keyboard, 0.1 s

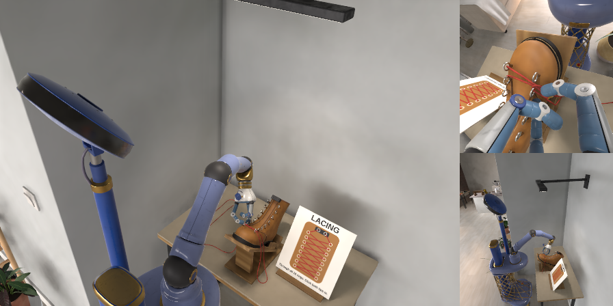R 95 1151 1121, 5 74 -68, -61 56 56, 25, tips 0 27 99, 15 8 132, -15 8 132. Base. Camera 2174, 1 57 82, 100 -2 0

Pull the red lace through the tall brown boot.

> f1
